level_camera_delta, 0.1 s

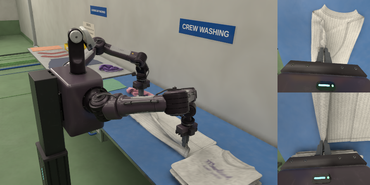R 261 737 1048, -1 100 -1, 83 1 55, 3. L 30 667 1489, -1 100 -1, 83 1 55, 3. Base. Camera 1629, 1 39 92, 100 -2 0

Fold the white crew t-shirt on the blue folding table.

R508506505500500500497 L520515514501500499497 B500500500
